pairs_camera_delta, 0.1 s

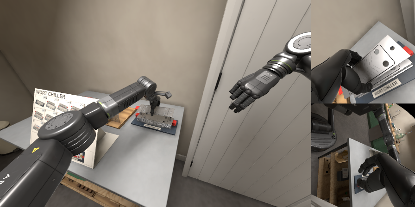R 305 13 389, -19 65 74, -83 29 -47, 15, tips 15 32 124, 24 62 125, 6 61 125, -10 40 66, -21 39 60. L -6 45 641, -9 85 52, -36 46 -81, 58, tips 15 -10 124, 21 -83 125, 4 -82 125, -12 -85 121, -28 -87 109. Base. Head 1 18. Camera 478, 0 -85 -52

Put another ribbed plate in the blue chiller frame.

R: position x=+0 y=+0 z=+0 grip=+1 thumb thumb_x=+0 thumb_y=+0 thumb_z=+0 index index_x=+0 index_y=+0 index_z=+0 ring ring_x=+0 ring_y=-1 ring_z=-1 little little_x=+0 little_y=+0 little_z=+0 | L: position x=+0 y=+4 z=+2 rotation rx=+0.3 ry=-0.2 rz=+0.7 grip=-15 thumb thumb_x=+0 thumb_y=-5 thumb_z=+0 index index_x=+0 index_y=+3 index_z=+0 middle middle_x=+0 middle_y=-1 middle_z=+0 ring ring_x=+0 ring_y=+2 ring_z=+0 little little_x=+0 little_y=+1 little_z=+0 | base forward=+0 left=+0 turn_left=+0.0
